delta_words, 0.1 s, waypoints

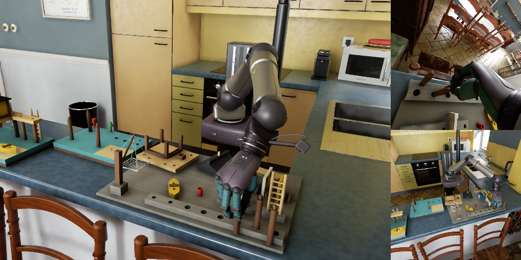R 110 429 593, 0 100 0, -69 0 -72, 4, tips 16 36 124, 24 54 125, 6 57 126, -10 40 61, -21 40 55. Base. Camera 496, 1 36 93, 100 -3 0

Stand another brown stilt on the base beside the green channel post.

R left 2 up 20 away 3 tipaway 0 close 4t500512496i499495498m500492496r500500498l500500498 B500500500
